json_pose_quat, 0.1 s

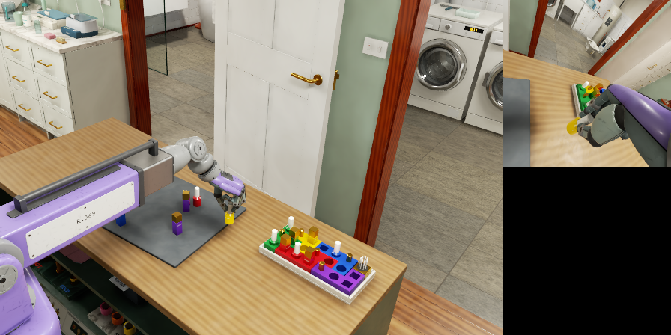R 698 118 155, 0 0 -100, 89 -46 0, 7, tips 16 37 122, 24 60 122, 6 59 123, -8 28 65, -17 31 57. Base. Camera 9 -794 982, 55 66 -52, 78 -62 5
{"arm": {"position": [0.698, 0.118, 0.155], "rotation": [0.001, -0.854, -0.520, 0.002], "gripper": 0.007, "thumb": [0.016, 0.037, 0.122], "index": [0.024, 0.060, 0.122], "middle": [0.006, 0.059, 0.123], "ring": [-0.008, 0.028, 0.065], "little": [-0.017, 0.031, 0.057]}, "base": [0.000, 0.000, 0.000]}

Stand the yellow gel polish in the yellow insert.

{"arm": {"position": [0.736, 0.079, 0.155], "rotation": [-0.004, -0.868, -0.497, 0.003], "gripper": 0.000, "thumb": [0.016, 0.051, 0.116], "index": [0.023, 0.055, 0.121], "middle": [0.006, 0.049, 0.119], "ring": [-0.008, 0.028, 0.064], "little": [-0.016, 0.031, 0.057]}}
